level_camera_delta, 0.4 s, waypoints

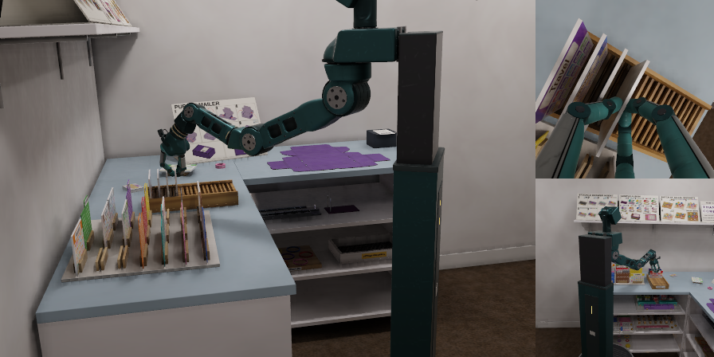R -340 486 1951, -8 94 34, 98 2 18, 0, tips 0 -12 152, 5 3 151, -6 3 150. Base. Camera 603, -1 26 97, 100 4 0

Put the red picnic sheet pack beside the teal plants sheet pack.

R500502500t500499501i500500500m500500500 B500500500
